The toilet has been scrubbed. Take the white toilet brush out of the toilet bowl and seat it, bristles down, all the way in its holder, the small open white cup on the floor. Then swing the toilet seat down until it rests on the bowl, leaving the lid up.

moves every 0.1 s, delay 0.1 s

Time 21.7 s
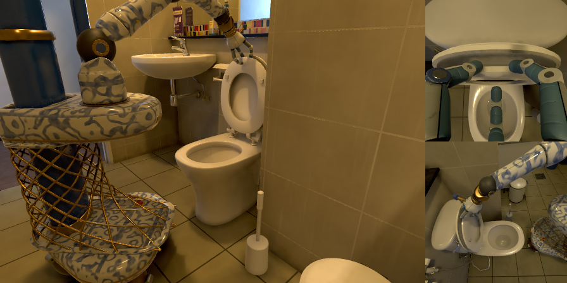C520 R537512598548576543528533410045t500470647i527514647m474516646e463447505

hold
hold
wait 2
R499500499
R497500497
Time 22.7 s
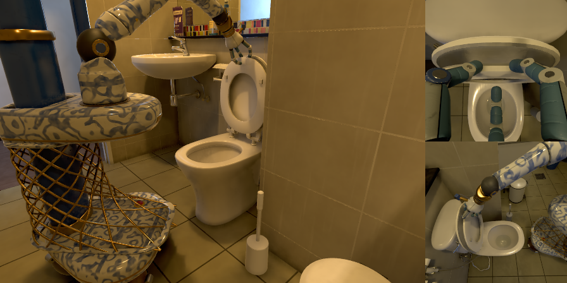C520 R532512595549576542528532410045t500470647i527515647m474516646e460442502

R476502480i498501499
R472504477i497501500
R469506475t500499500i499502500m499500500
R465507472i500502500
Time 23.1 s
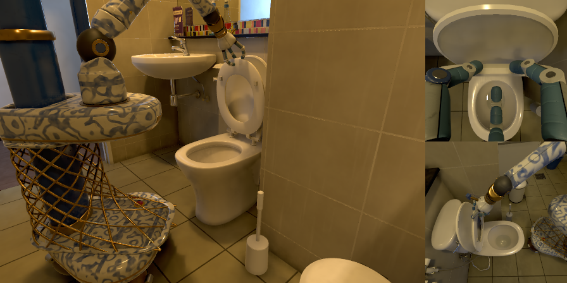C520 R522513586549576542528532410045t500470647i526515646m474516646e451430495

R463509472t500497500i503503500m497501500
R467516482497502503500t500496500i505502501m496502500
R471525492495505506500t500497500i504500501
R470530493495506507500t500495500i505501501m496502500e488500513
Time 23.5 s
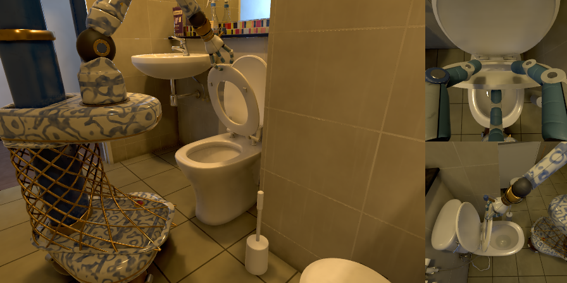C520 R508519575547579540526531408053t500466647i529518646m470518647e442425494

R465530487496505506500t500497500i503501500m498501500
R465530485496505505500t500494500i505503500m495502500
R467533486496506505500t500498500i503501500m498499500
R469537488496506506500t500494500i506503500m495500499
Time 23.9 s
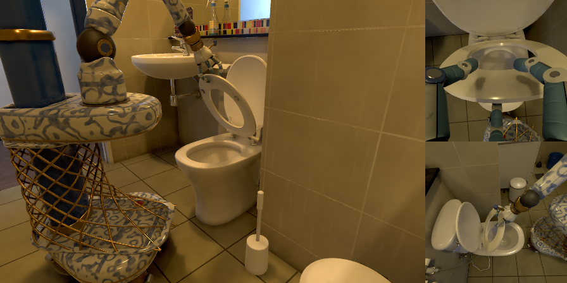C520 R492535567543585530514526405066t500460647i534520647m463524647e435424499

R472536489496506505500m497499499
R483523494498504503500i503502500m498498499e499506511
Rm501495500e508502499
R500500501m503494500e514501493
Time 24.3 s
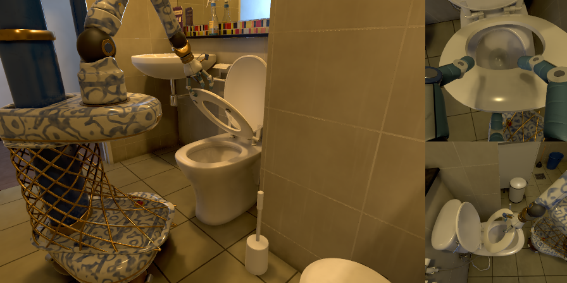C520 R484545564540588524507523403076t500456647i537521647m457527646e434426504

R498503501t500498500i502502500m502494500e514502494
R488519497499503501500m503494499e505507507
R479535493499505502500t500498500i502501500m504493499
R475542492500506501500
